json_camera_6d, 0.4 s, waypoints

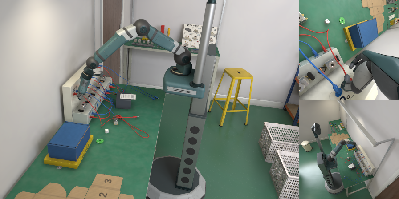R -442 -34 1742, -48 40 78, -15 84 -52, 13, tips 17 27 106, 17 66 108, 7 44 74. Base. Camera 1824, 8 -88 -47
{"arm": {"position": [-0.442, -0.034, 1.742], "rotation": [0.866, 0.367, 0.340, -0.151, 0.840, -0.521], "gripper": 0.013, "thumb": [0.017, 0.027, 0.106], "index": [0.017, 0.066, 0.108], "middle": [0.007, 0.044, 0.074]}, "base": [0.000, 0.000, 0.000]}

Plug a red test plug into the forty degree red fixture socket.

{"arm": {"position": [-0.411, -0.082, 1.710], "rotation": [0.864, 0.360, 0.352, -0.138, 0.842, -0.522], "gripper": 0.013, "thumb": [0.018, 0.027, 0.107], "index": [0.017, 0.066, 0.108], "middle": [0.007, 0.044, 0.074]}, "base": [-0.001, 0.000, 0.000]}
